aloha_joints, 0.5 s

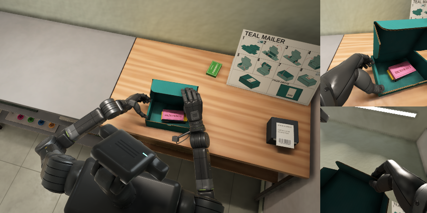R joints 7 8 -18 104 -17 19 29, 512 -51 1001, 87 49 -8, 6 7 100, 0, tips 15 40 124, 20 52 125, 4 52 125, -13 51 122, -27 50 109. L joints 23 40 -35 118 34 -61 68, 458 115 865, 6 -58 -81, -99 -14 3, 74, tips 20 -3 124, 21 -92 125, 4 -90 125, -13 -91 121, -27 -93 108. Torso joints 296. Base. Camera -85 -153 1969, 45 16 -88, 28 -96 -4
[0.408, 0.700, -0.609, 2.061, 0.590, -1.059, 1.195, 0.77, 0.020, -0.003, 0.124, 0.021, -0.092, 0.125, 0.004, -0.090, 0.125, -0.013, -0.091, 0.121, -0.027, -0.093, 0.108, 0.117, 0.148, -0.314, 1.807, -0.304, 0.340, 0.513, 0.00, 0.015, 0.040, 0.124, 0.020, 0.052, 0.125, 0.004, 0.052, 0.125, -0.013, 0.051, 0.122, -0.027, 0.050, 0.109, 0.296, 0.000, 0.000, 0.000]

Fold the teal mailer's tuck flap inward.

[0.398, 0.692, -0.620, 2.052, 0.571, -1.056, 1.194, 0.75, 0.015, -0.004, 0.125, 0.021, -0.090, 0.125, 0.004, -0.091, 0.125, -0.013, -0.091, 0.121, -0.027, -0.093, 0.108, 0.077, 0.172, -0.327, 1.856, -0.291, 0.244, 0.538, 0.00, 0.015, 0.039, 0.124, 0.021, 0.054, 0.126, 0.004, 0.054, 0.125, -0.013, 0.053, 0.122, -0.027, 0.050, 0.109, 0.296, 0.000, 0.000, 0.000]
